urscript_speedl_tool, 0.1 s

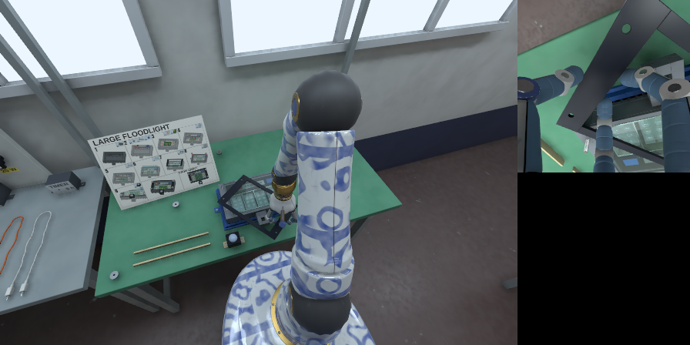R 85 735 395, 4 100 -2, -82 5 57, 38, tips 0 -32 147, 23 14 147, -19 12 147. Base. Camera 1605, 0 77 64, 100 0 0

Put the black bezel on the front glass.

speedl(in_tool([-0.006, -0.007, -0.007, 0.00, 0.00, 0.00]), a=5)
rq_move(255)
set_thumb([0.000, 0.082, -0.050])
set_index([-0.097, -0.056, -0.063])
set_middle([0.089, -0.054, -0.071])
set_base([0.000, 0.000, 0.00])
